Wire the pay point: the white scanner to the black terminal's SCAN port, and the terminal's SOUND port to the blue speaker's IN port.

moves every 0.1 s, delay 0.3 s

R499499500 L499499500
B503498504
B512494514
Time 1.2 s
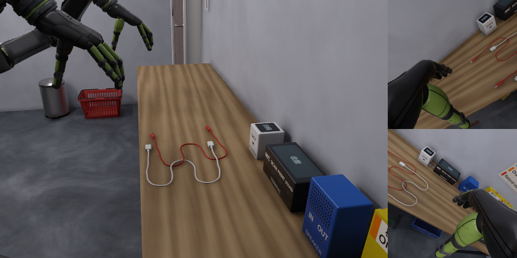C525 R448546408500600501599500514096t515488623i521606624m504606625r487607622l472604602e402532339 L449555525499600500401499486096t515512623i521394624m504394625r487393622l472396602e374547561

B524489528
B536485540
B545481550
B551479558
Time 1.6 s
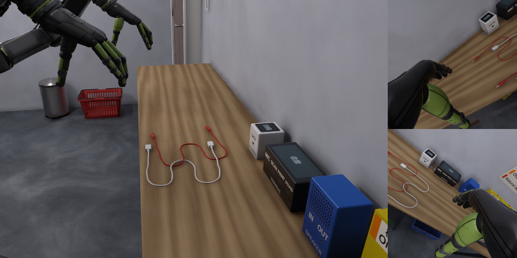C525 R451545410500600501599500516096t515488623i521606624m504606625r487607622l472604602e406532339 L448554528499600500401499483096t515512623i521394624m504394625r487393622l472396602e374547561

B554477562
B556477564
B554478561
B548480555
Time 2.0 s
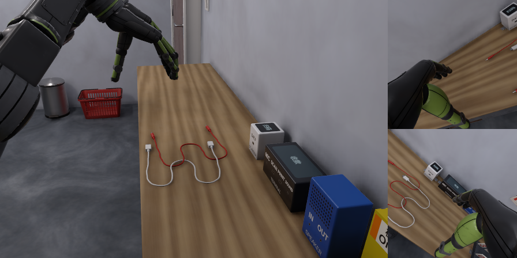C525 R481546427499600501594500534096t515488623i521606624m504606625r487607622l472604602e449532350 L457555542499600500406499466096t515512623i521394624m504394625r487393622l472396602e376547562

B540483546
B530487535
B519492522
hold
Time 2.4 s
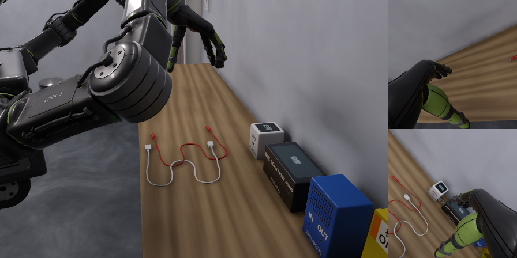C525 R504547447499600500587501549096t515488623i521606624m504606625r487607622l472604602e484532366 L461555556499600499413498451096t515512623i521394624m504394625r487393622l472396602e377547563

R496498499 L496498499
hold
hold
hold
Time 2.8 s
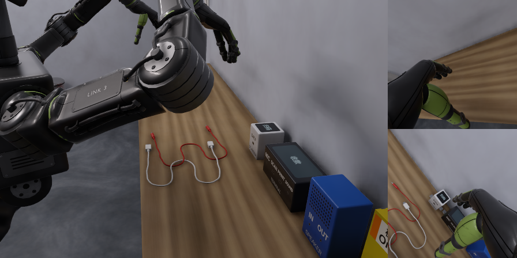C525 R507546452500600501585500552096t515488623i521606624m504606625r487607622l472604602e492532370 L460554560499600499415499447096t515512623i521394624m504394625r487393622l472396602e377547563

hold
hold
hold
R498498499 L498498499
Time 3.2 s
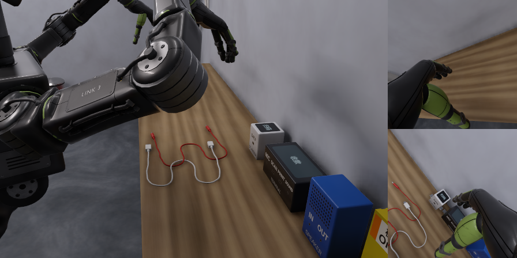C525 R507546452499600500585500552096t515488623i521606624m504606625r487607622l472604602e492532370 L461555560499600499415499448096t515512623i521394624m504394625r487393622l472396602e377547563

R499499499m500498500 L499499499
Ri498500500m500481499r500489501l500498501
Ri496500500m500456485r500458494l502476507
Ri495500500m502444462r502436467l506446496
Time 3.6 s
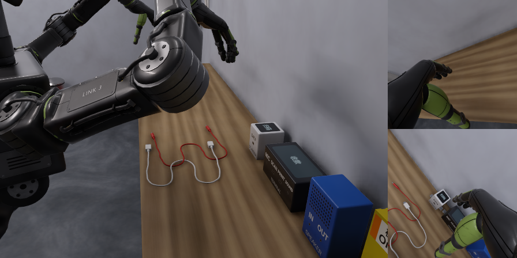C525 R507546452500600501585500552096t515488623i521606624m504606625r487607622l472604602e492532370 L460554560499600499415499448096t515512623i521394624m504394625r487393622l472396602e377547563

Ri496500500m502457456r503447447l507438468
Rm502480467r502475452l504460454
Rl502487464
Rm500498493
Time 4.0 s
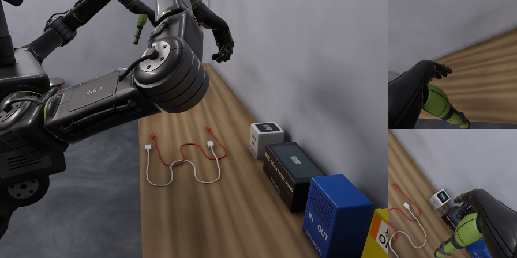C525 R507546452499600500585500552074t515488623i516605624m505548592r489544593l477552599e492532370 L461555560499600499415499448096t515512623i521394624m504394625r487393622l472396602e377547563

Rt500501501i500498501m500500495r500500498l501500494
R495505502501501500500t500512502i500484500
R489513506502502501500t500511501
R481523511503504502500t500514501
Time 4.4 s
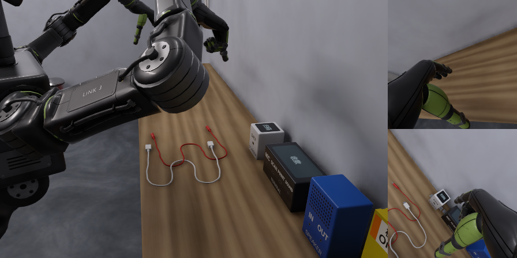C525 R507546452500600501585500552071t515488623i515605624m506543576r490540567l479539563e492532370 L461555560499600499415499448096t515512623i521394624m504394625r487393622l472396602e377547563

R475532515504506502500i500489486
R472537518504507502500i501488483
R470539519505507502500t500501497i501490485
R470539519505507502500t500504493i501491494
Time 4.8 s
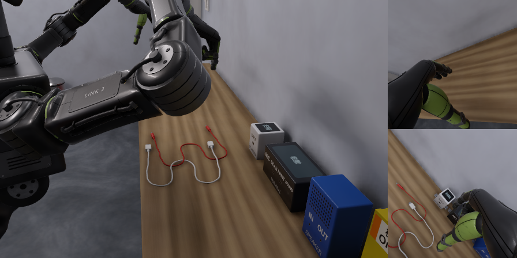C525 R500556457498600505588500547047t515503626i515586622m506543574r490540567l479539560e494534372 L460555560499600499415499448096t515512623i521394624m504394625r487393622l472396602e377547563

R470539518505507502500t501510486i501492499
R470539518505507502500t500511483i500495500e507504525
R470539518506507502500t500510487i500497500e505504531
R471539518506507502500t501509494
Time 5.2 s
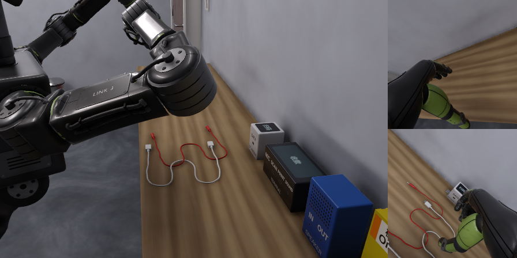C525 R487573465496599512593500538034t516509619i517572608m506543574r490540567l479539560e497537380 L460555560499600499415499448096t515512623i521394624m504394625r487393622l472396602e377547563

R472541517505507502500t501507499i500499500
R475542515505507502500t500504499i501493498m500500499r500500498l500501498
R477544514506507501500t500501500i500499500m500500501r500500499l500500499
R479546512506507501500t500502499m500500501
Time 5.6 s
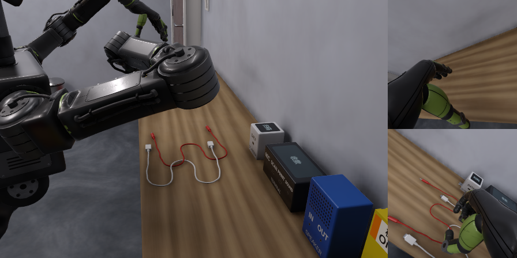C525 R475591474494598520596500528020t517521607i517570608m506543574r490540567l479539560e499540395 L460555560499600499415499448096t515512623i521394624m504394625r487393622l472396602e377547563

R480545510505507501500t501507498i501496498m500500499r500500499l501500499
R483539508505506501500t501502500i500502500m500501500r500500501l501500500
R487530506504505500500
R492518503m500500501l500500501
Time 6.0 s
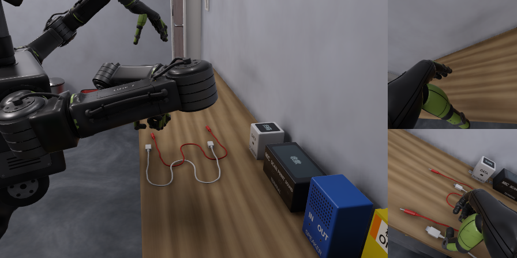C525 R465611480495596528598500517016t517525606i517567607m506543574r490540565l479539559e499552412 L460555560499600499415499448096t515512623i521394624m504394625r487393622l472396602e377547563

R497506501501501500500
R500500499
hold
hold
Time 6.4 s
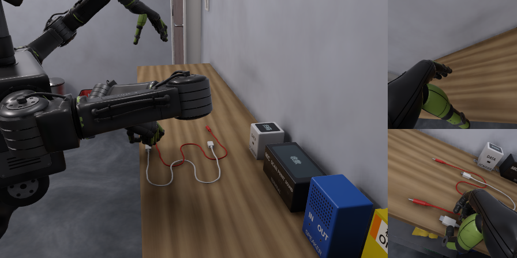C525 R462619482496595532599500513017t518525606i517569607m506544574r490540566l479539560e498559419 L460555560499600499415499448096t515512623i521394624m504394625r487393622l472396602e377547563

hold
hold
R500498498
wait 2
R500500499
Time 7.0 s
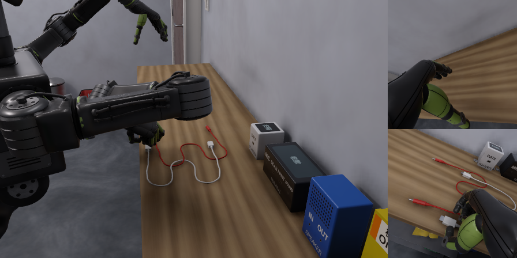C525 R462619482496595532599500513017t518525606i517569607m506544574r490540566l479539560e498559419 L460555560499600499415499448096t515512623i521394624m504394625r487393622l472396602e377547563

R501506497
R502512495500501500500
R502513495
R501512496
R500510498
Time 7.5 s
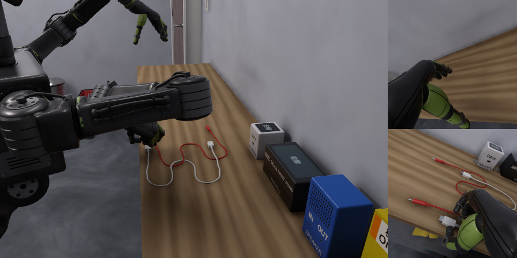C525 R462621481496595532599500513017t518525606i517569607m506544574r490540566l479539560e498560418 L460555560499600499415499448096t515512623i521394624m504394625r487393622l472396602e377547563

R500507499
R500503499
hold
Rt499500500
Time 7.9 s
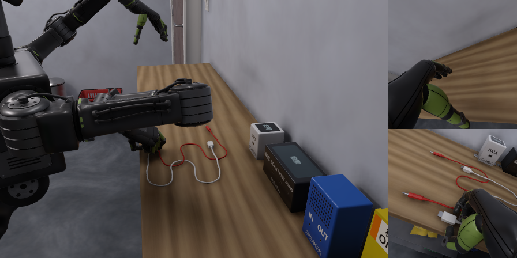C525 R463626480496595532599500512017t518525606i517569607m506544574r490540566l479539560e498563418 L460555560499600499415499448096t515512623i521394624m504394625r487393622l472396602e377547563

Ri500499500
Rt500505500i500495500
hold
R499499498
Ri501495500
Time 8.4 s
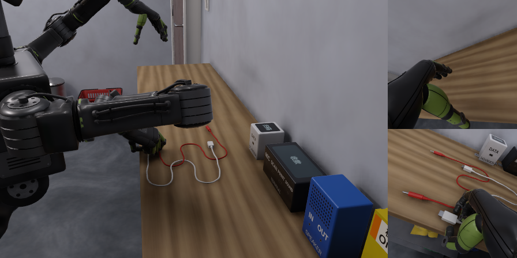C525 R463626480496595532599500512016t517525606i517569607m506543574r490540566l479539560e498563418 L460555560499600499415499448096t515512623i521394624m504394625r487393622l472396602e377547563

R499499499
Rt500501500i501495500
Rt500502500i500495500
Rt500503500i500495500
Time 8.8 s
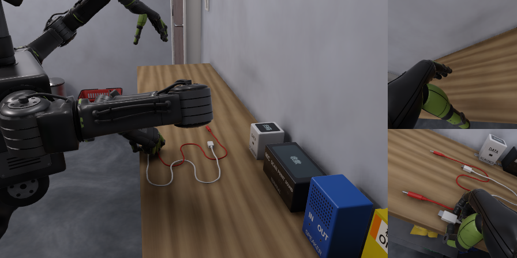C525 R463626480496595532599500512009t518530606i518564608m506543574r490540566l479539560e498563418 L460555560499600499415499448096t515512623i521394624m504394625r487393622l472396602e377547563

Rt500500499i500498499
Rt500505498i501494497m500500498r500501498l500500498
Rt501509496i502491495m500500497r500500497l501500497
Rt501510496i502490495m500500497
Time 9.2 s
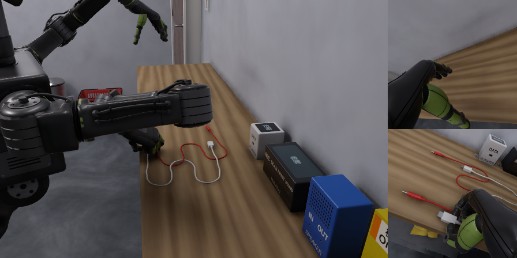C525 R463626480496595532599500512006t517531607i518561608m506543574r490540566l479539560e498563418 L460555560499600499415499448096t515512623i521394624m504394625r487393622l472396602e377547563

Rm500500497r500500497l501501497
Rm500500497r500500497
R500498499t501512495i502488494m500500497l501500498
R500491499t502518490i504482489m500500497r500500497l500500498
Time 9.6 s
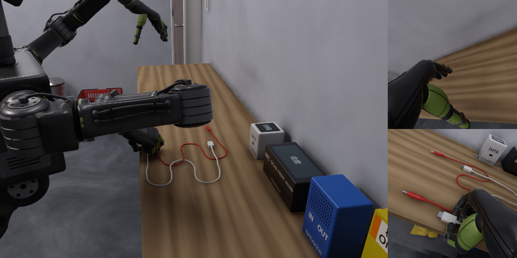C525 R463626480496595532599500512005t518532606i518561608m506543571r490540563l479539557e498563418 L460555560499600499415499448096t515512623i521394624m504394625r487393622l472396602e377547563

R500483498501500500500t502521487i504479486m500500497l500500498
R503480496t503522487m500500497r500501497l500500498
R507480492500502500500i505478486m500500497l500501498
R513479487500508500500r500501498e502480487
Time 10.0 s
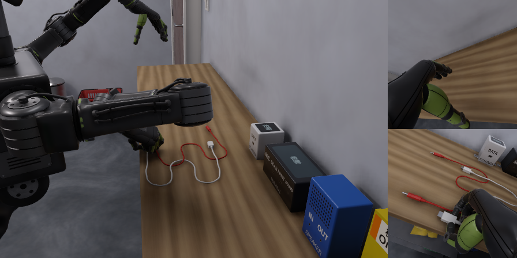C525 R463623480496595532599500512005t518532606i518561608m506543567r490540560l479540554e499561418 L460555560499600499415499448096t515512623i521394624m504394625r487393622l472396602e377547563

R519477482500514500500t502522487m500501498r500501498e499467486
R525476477500520500500e497460483
R530478471500523500500r500501499l500501499e496462476
R534483468500525500500e497471472
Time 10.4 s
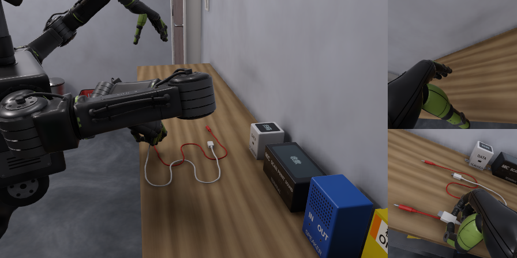C525 R469614475500594533600500501005t519532607i518560609m506544564r490541557l478541552e499551412 L460555560499600499415499448096t515512623i521394624m504394625r487393622l472396602e377547563

R536490466500525500500e497478471
R536495466500525500500t501522486m500501499r499501499e497484473
R537497466500525500500e499494472
R537499466499525500500e501502472
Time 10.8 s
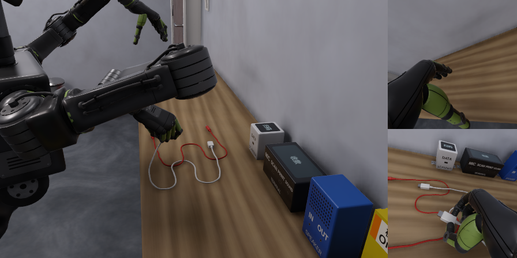C525 R483607463511594531594500466005t519532607i518560609m506544563r490542556l478542551e498538401 L460555560499600499415499448096t515512623i521394624m504394625r487393622l472396602e377547563

R537499465499525499500
R537499466500525499500
R537499466500525500500
R537501466499525500500
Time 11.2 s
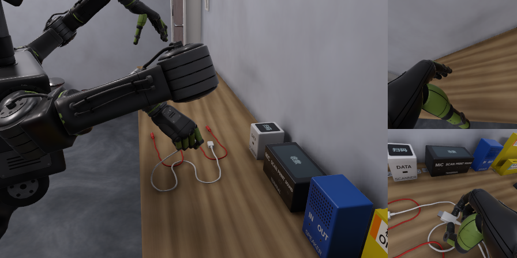C525 R498607450520595526578500437006t519532607i518560609m506545562r490543556l478542551e498537391 L460555560499600499415499448096t515512623i521394624m504394625r487393622l472396602e377547563

R537503468500524499500
R536510473500524499500
R533518480500523500500e504511503
R525522490500519499500e505510513
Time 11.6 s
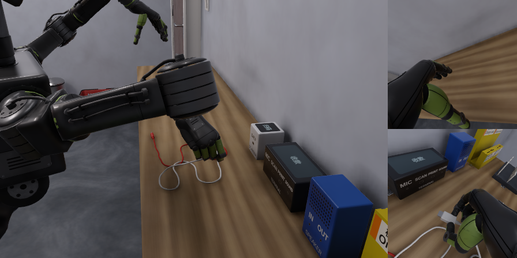C525 R517608434529595515546500411006t519532607i518560609m506545562r490543556l478542551e498541379 L460555560499600499415499448096t515512623i521394624m504394625r487393622l472396602e377547563

R517521499500513499500e505510515
R512515502499507499500e504509512
R511508502
R507503501500500500500
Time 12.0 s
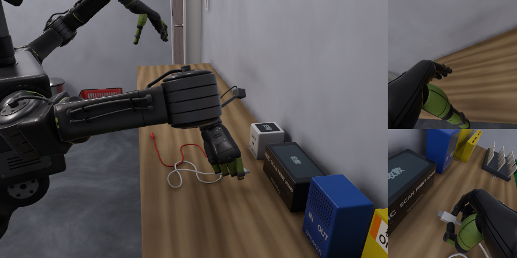C525 R529617429532595506519500402006t518532607i518560609m506545562r490543556l478542551e500546382 L461555560499600499415499448096t515512623i521394624m504394625r487393622l472396602e377547563

hold
hold
hold
hold
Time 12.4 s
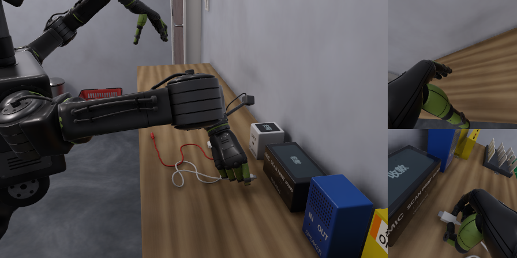C525 R532619430532595505517499401006t518532607i518560609m506545562r490543556l478542551e500548384 L461555560499600499415499448096t515512623i521394624m504394625r487393622l472396602e377547563

hold
R499498500
hold
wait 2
R507498502
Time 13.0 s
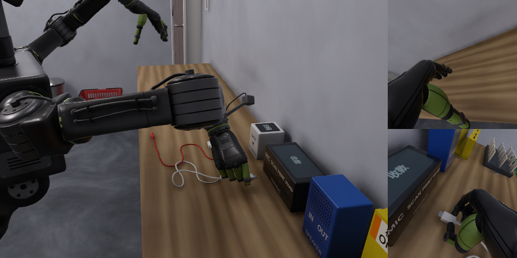C525 R532619430532595505517500401006t518532607i518560609m506545562r490543556l478542551e500548384 L461555560499600499415499448096t515512623i521394624m504394625r487393622l472396602e377547563

R515496505
R517495506
R516496505
R514498503
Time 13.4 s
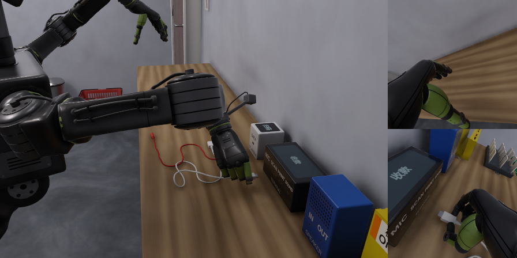C525 R535618431532595505517500401006t518532607i518560609m506545562r490543556l478542551e500548386 L460555560499600499415499448096t515512623i521394624m504394625r487393622l472396602e377547563

R512498502
R509499501
R507499500
R506499500
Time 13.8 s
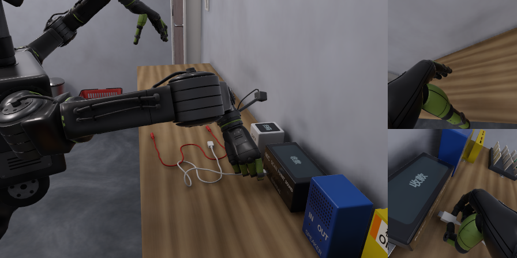C525 R542617433532595505517500401006t518532607i518560609m506545562r490543556l478542551e501548388 L461555560499600499415499448096t515512623i521394624m504394625r487393622l472396602e377547563

R506499500
R505499500
hold
Ri505478484r500501500
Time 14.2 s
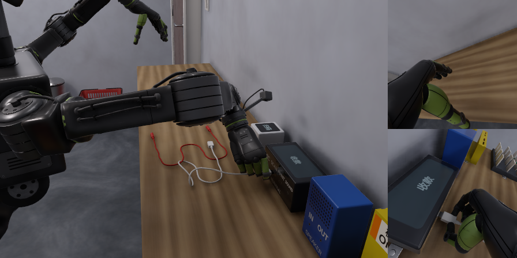C525 R544618434532595505517499401006t517532607i518561609m506545562r490543556l478542551e501549389 L460555560499600499415499448096t515512623i521394624m504394625r487393622l472396602e377547563

hold
hold
hold
hold
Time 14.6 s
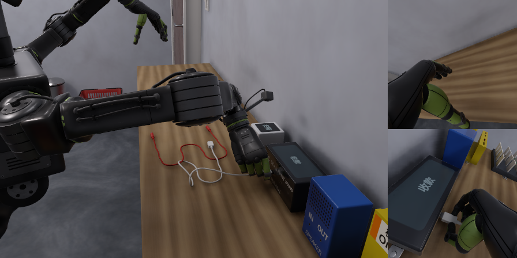C525 R545618434532595505517499401006t517533607i518561609m506545562r490543556l478542551e501549390 L460555560499600499415499448096t515512623i521394624m504394625r487393622l472396602e377547563

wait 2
R496498500
R491498499
R486499498
R486499497
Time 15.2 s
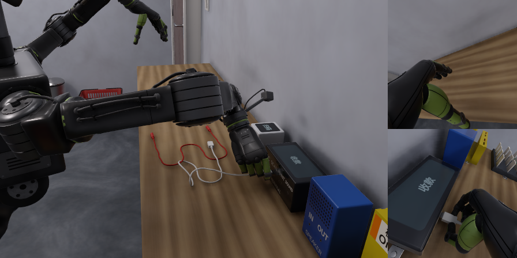C525 R545617434533594505517500401006t517533607i518560609m506545562r490543556l478542551e501549389 L461555560499600499415499448096t515512623i521394624m504394625r487393622l472396602e377547563

R491499497
hold
hold
hold
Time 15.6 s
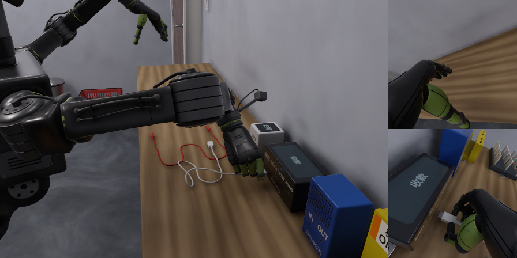C525 R540617433532594505517500401006t517532607i518560609m506545562r490543556l478542551e501548387 L460555560499600499415499448096t515512623i521394624m504394625r487393622l472396602e377547563

R504498501
R509498501
R509498501
R507499501
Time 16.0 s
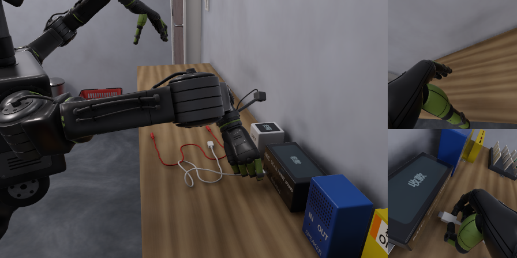C525 R541617433532595505517500401006t517532607i518560609m506545562r490543556l478542551e501548388 L461555560499600499415499448096t515512623i521394624m504394625r487393622l472396602e377547563

R507499501
R506499500
R505498500
hold
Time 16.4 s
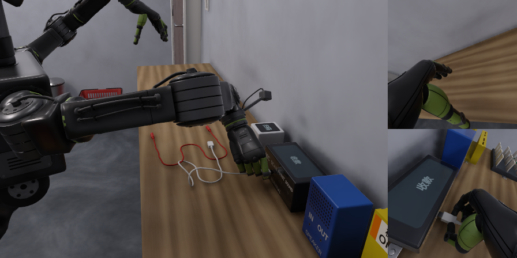C525 R544617434532595505517500401006t517532607i518561609m506545562r490543556l478542551e501549389 L461555560499600499415499448096t515512623i521394624m504394625r487393622l472396602e377547563

R504498501500500499500
hold
hold
R504498501
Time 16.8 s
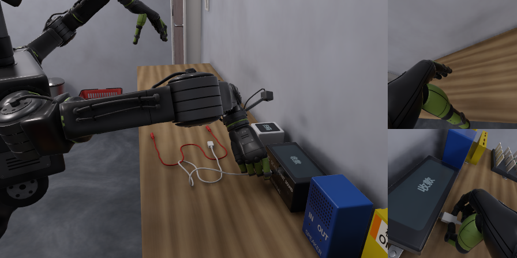C525 R545617433532595505517499401006t517533607i518561609m506545562r490543556l478542551e501549390 L460555560499600499415499448096t515512623i521394624m504394625r487393622l472396602e378547563

R505499501500502499500
R507498502
R508498502500502500500
R509497502
R509498502501501499500
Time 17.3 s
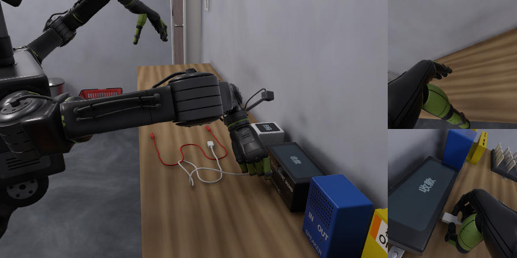C525 R545618434532595504515499401006t515533607i518561609m506545562r490543556l478542551e501549391 L460555560499600499415499448096t515512623i521394624m504394625r487393622l472396602e378547563

R508498501
hold
hold
hold
